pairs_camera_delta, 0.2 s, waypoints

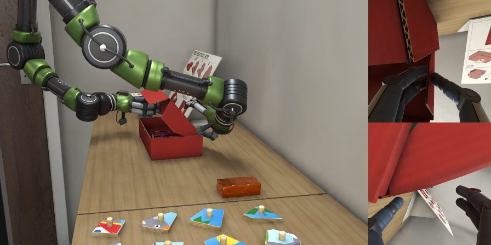R 40 -11 1178, -52 -3 85, -43 -86 -29, 88, tips 0 -54 145, 12 52 147, -12 52 147. L -96 -57 1312, 99 12 7, 0 -46 89, 0, tips 0 8 144, 12 -8 147, -12 -4 146. Base. Camera 394, 0 -97 -26

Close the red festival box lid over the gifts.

R: position x=-6 y=+2 z=-1 rotation rx=+0.0 ry=+0.5 rz=+0.2 grip=-3 thumb thumb_x=+0 thumb_y=+3 thumb_z=+0 index index_x=+0 index_y=-2 index_z=+0 middle middle_x=+0 middle_y=-2 middle_z=+0 | L: position x=-1 y=+2 z=+0 rotation rx=+0.3 ry=+0.0 rz=+0.0 grip=+1 thumb thumb_x=+0 thumb_y=-14 thumb_z=-7 index index_x=+0 index_y=+19 index_z=-10 middle middle_x=+0 middle_y=+8 middle_z=-4 | base forward=+0 left=+0 turn_left=+0.0
